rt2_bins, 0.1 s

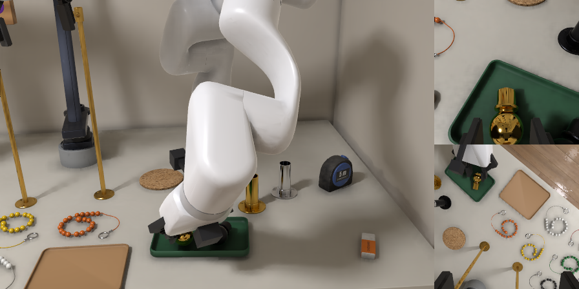R 385 9 379, 4 14 -99, 49 -87 -10, 89. L 452 203 47, -65 -13 -74, -20 98 0, 44. Camera 1121 126 476, -91 18 -38, 21 98 -3

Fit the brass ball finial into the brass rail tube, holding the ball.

0 128 128 128 128 128 128 0 126 128 126 128 128 128 128
